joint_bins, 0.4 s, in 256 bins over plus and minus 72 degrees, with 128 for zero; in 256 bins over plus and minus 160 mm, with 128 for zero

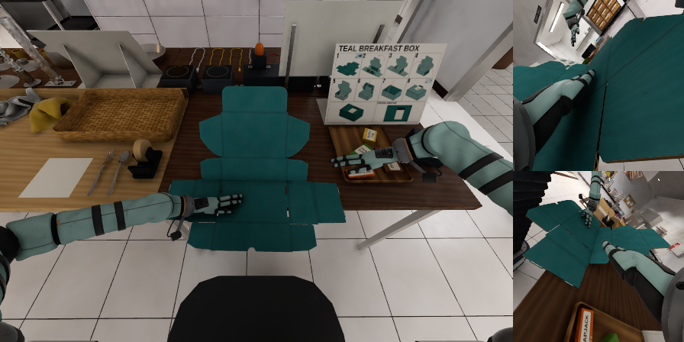R joints 32 70 -28 92 135 -76 -47, 463 -310 871, 3 14 -99, 21 97 14, 25, tips 46 87 62, 23 121 81, 4 129 86. L joints 39 60 -71 105 106 -12 -53, 394 120 741, 13 -32 -94, -32 88 -35, 25, tips 47 -87 63, 23 -120 81, 4 -129 85. Torso joints 237. Base. Head 0 47. Camera 136 -1 1351, 57 0 -82, 0 -100 0

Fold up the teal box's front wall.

115 133 134 140 126 138 126 78 128 128 128 128 128 128 128 128 128 134 133 125 135 123 127 138 14 128 128 128 128 128 128 128 127 128 128 128 128 128 128 128
